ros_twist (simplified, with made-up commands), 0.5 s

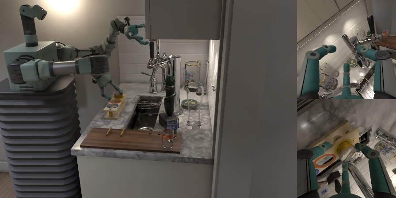R 435 121 93, 57 26 -78, 70 35 62, 67, tips 0 -53 147, 32 14 152, -34 14 153. L 616 178 410, 78 -59 -21, -60 -80 1, 61, tips 0 38 147, 33 -19 147, -33 -19 146. Base. Camera 681 -1472 678, -3 93 -37, 100 3 -2

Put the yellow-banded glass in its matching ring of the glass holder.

right_twist: {linear: {x: -0.002, y: -0.001, z: 0.006}, angular: {x: 0.00, y: 0.00, z: 0.00}}
right_gripper: {position: 0.087}
right_thumb: {thumb_x: 0.000, thumb_y: -0.026, thumb_z: 0.000}
right_index: {index_x: 0.030, index_y: 0.017, index_z: -0.008}
right_middle: {middle_x: -0.028, middle_y: 0.016, middle_z: -0.008}
left_twist: {linear: {x: -0.010, y: -0.021, z: 0.001}, angular: {x: 0.00, y: 0.00, z: -0.04}}
left_gripper: {position: 0.060}
left_thumb: {thumb_x: 0.000, thumb_y: 0.000, thumb_z: 0.000}
left_index: {index_x: 0.000, index_y: 0.000, index_z: 0.000}
left_middle: {middle_x: 0.000, middle_y: 0.000, middle_z: 0.000}
cmd_vel: {linear: {x: 0.000, y: 0.000}, angular: {z: 0.000}}
